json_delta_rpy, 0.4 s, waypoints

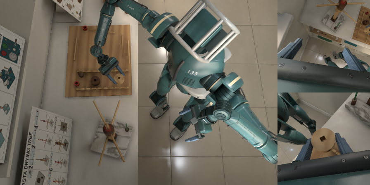R 314 -265 145, -11 76 -64, 99 14 0, 59. L 313 218 475, 46 -27 -85, -52 -85 -1, 110. Base. Camera 652 295 1614, -24 -26 -94, -76 65 1

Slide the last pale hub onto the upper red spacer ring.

{"right": {"position": {"x": 87.5, "y": 83.2, "z": 119.4}, "rotation": {"roll": 0.3, "pitch": -0.1, "yaw": 2.7}, "grip": 0.45}, "left": {"position": {"x": 0.0, "y": 0.1, "z": -0.1}}, "base": {"forward": -0.1, "left": -0.1, "turn_left": 0.0}}
